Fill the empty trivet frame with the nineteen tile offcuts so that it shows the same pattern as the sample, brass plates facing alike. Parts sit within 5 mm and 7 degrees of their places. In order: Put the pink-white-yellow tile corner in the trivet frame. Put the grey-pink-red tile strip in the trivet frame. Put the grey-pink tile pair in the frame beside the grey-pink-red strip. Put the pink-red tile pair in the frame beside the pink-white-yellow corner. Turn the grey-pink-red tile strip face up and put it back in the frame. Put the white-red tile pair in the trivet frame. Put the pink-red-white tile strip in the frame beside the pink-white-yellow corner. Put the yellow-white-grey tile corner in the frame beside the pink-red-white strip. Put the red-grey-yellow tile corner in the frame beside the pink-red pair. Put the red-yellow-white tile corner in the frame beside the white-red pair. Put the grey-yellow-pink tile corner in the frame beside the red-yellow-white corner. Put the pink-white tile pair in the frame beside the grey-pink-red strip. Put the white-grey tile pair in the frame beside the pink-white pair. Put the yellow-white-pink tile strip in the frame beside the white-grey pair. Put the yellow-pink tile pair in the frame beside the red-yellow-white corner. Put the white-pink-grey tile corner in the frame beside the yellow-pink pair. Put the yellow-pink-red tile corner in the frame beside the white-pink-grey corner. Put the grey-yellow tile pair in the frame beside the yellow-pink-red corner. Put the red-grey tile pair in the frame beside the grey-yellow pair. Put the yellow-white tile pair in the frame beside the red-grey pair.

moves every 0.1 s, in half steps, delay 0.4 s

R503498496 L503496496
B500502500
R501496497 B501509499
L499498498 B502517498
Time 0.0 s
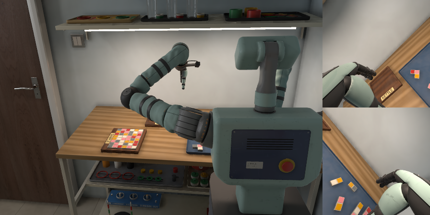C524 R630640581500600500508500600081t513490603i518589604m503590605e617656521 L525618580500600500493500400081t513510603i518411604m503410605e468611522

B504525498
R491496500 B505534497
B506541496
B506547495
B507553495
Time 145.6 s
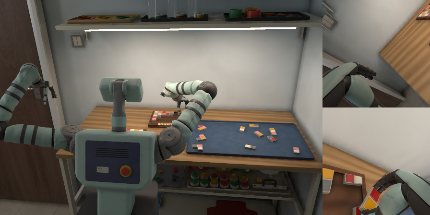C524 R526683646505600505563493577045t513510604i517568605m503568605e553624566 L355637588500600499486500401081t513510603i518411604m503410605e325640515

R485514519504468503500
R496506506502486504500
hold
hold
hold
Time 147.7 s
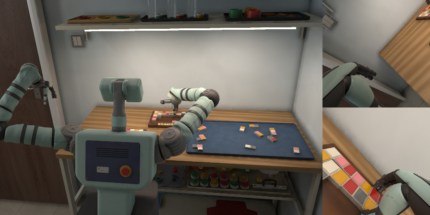C524 R517693657501600509513491599046t513510605i519568606m503568605e556634570 L355637588500600499486500401081t513510603i518411604m503410605e325640515

Rt500496500i500504500m500503500
hold
Rt501499500i499502500
Rm500501500
R500496500
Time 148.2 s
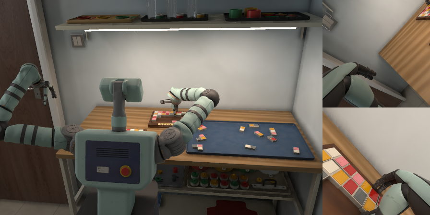C524 R517692657501600509513491599054t512506605i519572606m503572605e556634570 L355637588500600499486500401081t513510603i518411604m503410605e325640515

R501496502
R502496504
hold
R502496499
R502492499
R501484497
R500476496
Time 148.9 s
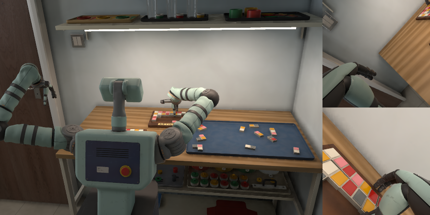C524 R517692657501600509513491599056t513505605i518574606m503573605e556634570 L355637588500600499486500401081t513510603i518411604m503410605e325640515

R513470494499508498500
R533464490499520498500
R556464474498538501500
R582472448496558502500
R590480426496566500500
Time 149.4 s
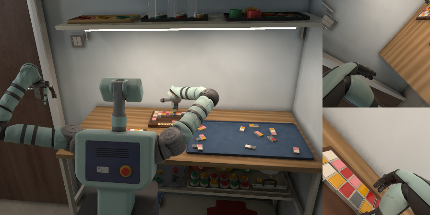C524 R517689657501600508514491599056t513505605i518574606m503574605e556632569 L355637588500600499486500401081t513510603i518411604m503410605e325640515

R582488408496564500500
R571494396495558503500
R561498389495554503500
R552502385496550502500
R546506381496546502500
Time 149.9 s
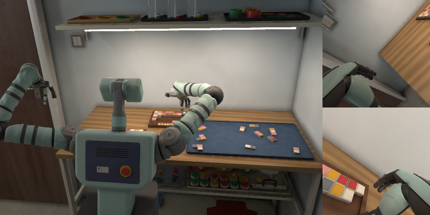C524 R536682644503600505557494582056t513505605i518574606m503574605e562626558 L355637587500600499486500401081t513510603i518411604m503410605e325640515

R541508379495542503500
R535512378495540503500e539530434
R527518393496534500500e537540444
R519522417497524499500
R512518447498516501500
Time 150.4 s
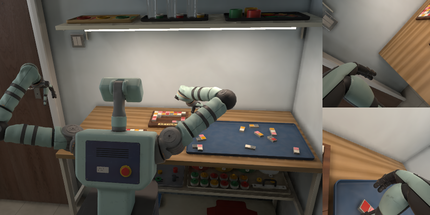C524 R550683613501600502588498547056t513505605i518574606m503574605e573627539 L355637587501600499486500401081t513510603i518411604m503410605e325640515

R505508478
R501500493
R501498497497500499500
hold
hold
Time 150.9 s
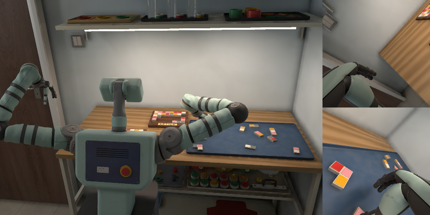C524 R555688591500600501597500525056t513505605i518574606m503574605e579634527 L355637587500600499486500401081t513510603i518411604m503410605e325640515

B496502500
B487508500
B478513501
B477514501
B485510501
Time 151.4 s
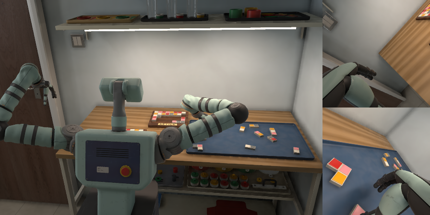C524 R555688591501600499597500525056t513505605i518574606m503574605e579634527 L355637588500600499486499401081t513510603i518411604m503410605e324640515

hold
hold
hold
hold
hold
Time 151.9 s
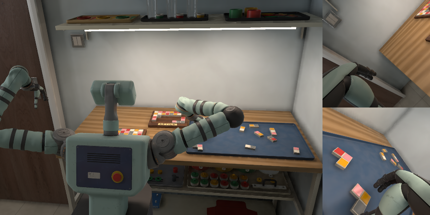C524 R547687581501600500597499525056t513505605i518574606m503574605e572634520 L346637577501600500487501401081t513510603i518411604m503410605e317640507

hold
hold
hold
hold
R501500497
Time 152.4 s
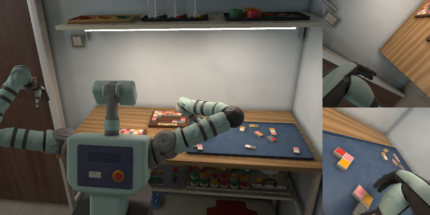C524 R548688583501600500597500525056t513505605i518574606m503574605e572634520 L348637579500600500487500401081t513510603i518411604m503410605e318640506

R498514496
R499530498503498501500
R500530500
R501520497
R501508497
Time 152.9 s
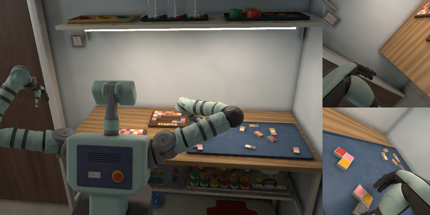C524 R548689583501600499597500525056t513505605i518574606m503574605e572634520 L348637579500600499487500401081t513510603i518411604m503410605e318640507

hold
hold
hold
Rt500502500i500499500m500497500
Rt500505500i500493500m500495500
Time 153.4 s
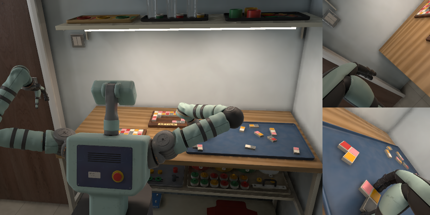C524 R548695583500600500597500526056t513505605i518574606m503574605e573636521 L348637579500600499487500401081t513510603i518411604m503410605e318640507

Ri500491500
Rt500504500i500496500m500495500
Rt500499500m500495500
Rt500504500i500498500m500499500
Rt500509499i500495499
Rt501512499i500494499m500500499
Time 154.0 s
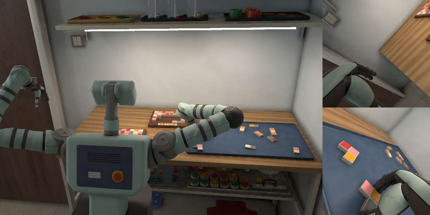C524 R548695583500600500597500526047t513508605i518568606m503569605e573636521 L348637579500600499487500401081t513510603i518411604m503410605e318640507

Ri500493499m500497499
R499488498m500495499
R498478501
R496466520500504500500
R493456544499506498500
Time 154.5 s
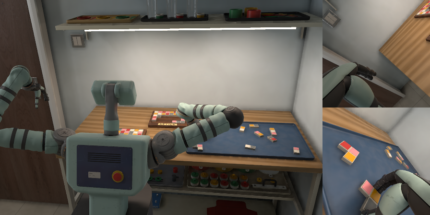C524 R548695583500600500597500526045t513510604i518568605m503568605e573636521 L348637579500600499487500401081t513510603i518411604m503410605e318640507

R486458579501510497500
R477466607503514496500
R470474620502516495500
R465480622502518495500
R459486621502518495500
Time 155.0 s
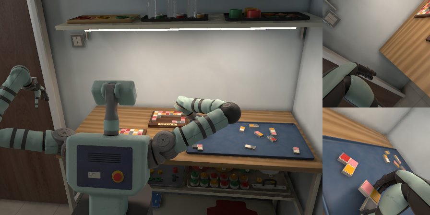C524 R547687594501600500598499521045t513510604i518567605m503568605e568630530 L348637579500600500487500401081t513510603i518411604m503410605e318640507

R454492619504520494500
R446500616504522494500
R442508607504522494500
R449520581504518494500
R462528550503512496500
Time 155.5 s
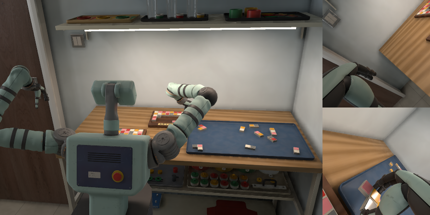C524 R537682628506600499600494503045t513510604i518567605m503568605e545626562 L348637579500600500487500401081t513510603i518411604m503410605e318640507

R482518522504506498500
hold
hold
Rt499510499m501497500
R501500497
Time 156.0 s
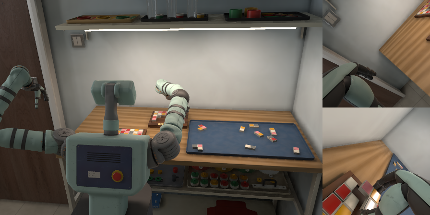C524 R525688648509600498599491488045t513510604i518567605m503568605e520637579 L348637579500600499487500401081t513510603i518411604m503410605e318640506

R503504496501500506500
R506508495503498510500
R506514495501498506500
R503518496
R501512497
